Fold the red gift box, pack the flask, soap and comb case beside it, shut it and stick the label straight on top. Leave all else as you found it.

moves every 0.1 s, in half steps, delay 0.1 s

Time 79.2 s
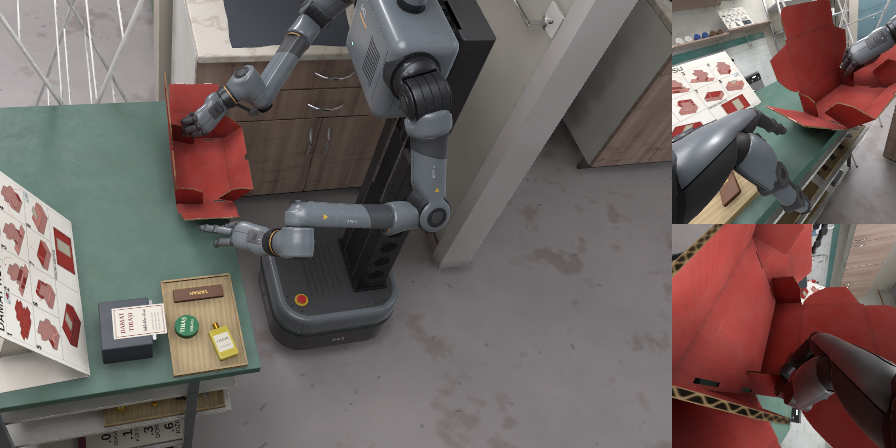C553 R479882591428569512475491404000t516539622i524550624m506545563r486543557e563837684 L525879502493593536598513484096t518508623i529397625m506347601r482393621e632839514

L501530522529488508500
L502536524535484510500
L502536524535484510500
R495516502 L501536526533486510500
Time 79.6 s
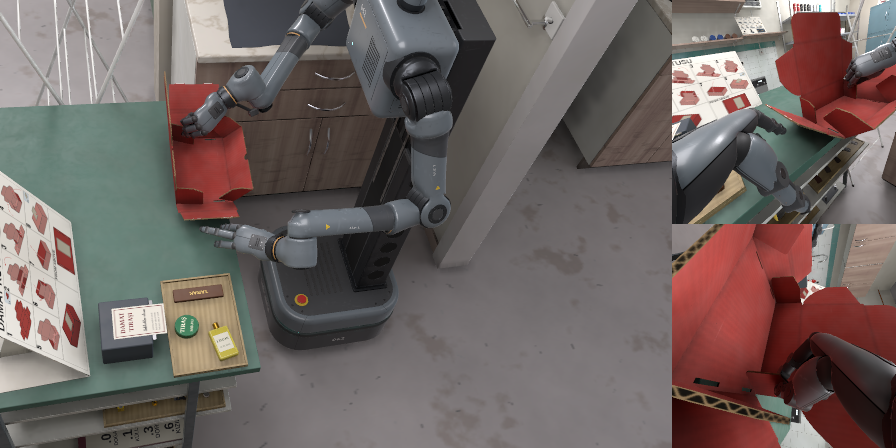C553 R479882591428569512475491404000t516539622i524550624m506545563r486543557e563837684 L526884507484584552598522496096t518508623i529397625m506347601r482393621e634842522

L500532530533486510500
L496524539527484508500
L490514550521482508500e513504545
L488506557517484506500e526496529
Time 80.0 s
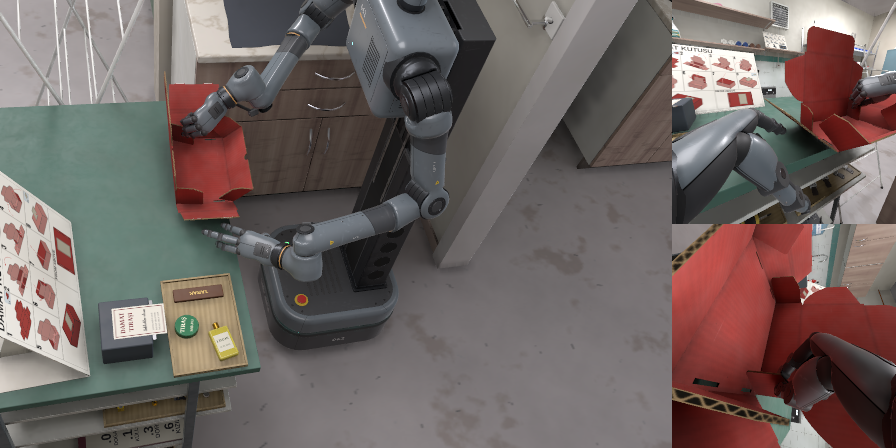C553 R479882591428569512475491404000t516539622i524550624m506545563r486543557e563837684 L526889514473570566596527510096t518508623i529397625m506347601r482393621e634844529

L489504560515484505500e532492516
L489496558517482506500e533490521
L493488555519480505500e535488521
L493482555517478506500i501495498e539486514
